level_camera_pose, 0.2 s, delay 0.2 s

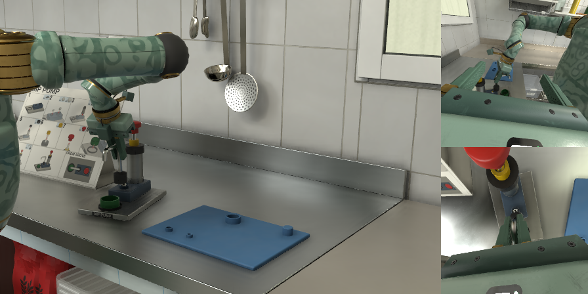R -264 396 1517, 14 92 37, 94 0 -34, 11. L -494 196 1589, 80 7 -60, -61 12 -79, 110. Base. Camera 546, 0 24 97, 100 -1 0
R434599629514592537594500466011 L376549647580507440439512421110 B500500500

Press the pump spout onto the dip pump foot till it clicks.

R435599632514592537594500466000
